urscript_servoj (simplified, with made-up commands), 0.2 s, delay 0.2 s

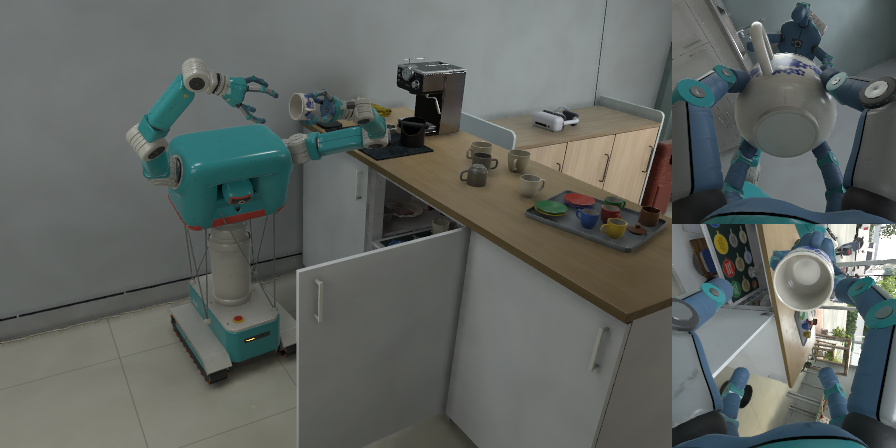R joints 134 53 -56 52 142 -84 24, 504 -75 1197, 3 90 -43, 82 22 53, 99, tips 0 -56 123, 57 0 123, 0 56 123, -56 0 123. L joints 109 67 -52 90 -6 38 -31, 499 69 1164, 2 -98 17, 40 16 90, 69, tips 0 43 123, 42 0 123, 0 -40 123, -42 0 123. Torso joints 153. Base. Camera 2025 -810 1618, -75 49 -43, 54 84 3
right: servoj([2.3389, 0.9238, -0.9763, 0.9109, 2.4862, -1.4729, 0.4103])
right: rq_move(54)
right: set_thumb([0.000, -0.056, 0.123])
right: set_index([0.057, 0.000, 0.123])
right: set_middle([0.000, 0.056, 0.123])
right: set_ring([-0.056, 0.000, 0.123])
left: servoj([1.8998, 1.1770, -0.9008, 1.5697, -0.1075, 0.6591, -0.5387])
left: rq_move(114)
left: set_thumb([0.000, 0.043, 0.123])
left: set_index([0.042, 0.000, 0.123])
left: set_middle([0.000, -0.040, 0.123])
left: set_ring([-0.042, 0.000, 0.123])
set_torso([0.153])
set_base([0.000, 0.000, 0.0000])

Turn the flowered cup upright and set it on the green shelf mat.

right: servoj([2.2968, 0.8828, -0.8663, 0.9109, 2.4654, -1.4193, 0.4740])
right: set_thumb([0.000, -0.057, 0.123])
right: set_ring([-0.057, 0.000, 0.123])
left: servoj([1.8384, 1.0345, -0.8172, 1.5932, -0.0356, 0.4815, -0.5990])
left: rq_move(144)
left: set_thumb([0.000, 0.029, 0.120])
left: set_index([0.022, -0.002, 0.119])
left: set_middle([-0.001, -0.018, 0.117])
left: set_ring([-0.022, -0.002, 0.119])
set_base([0.000, 0.000, 0.0001])
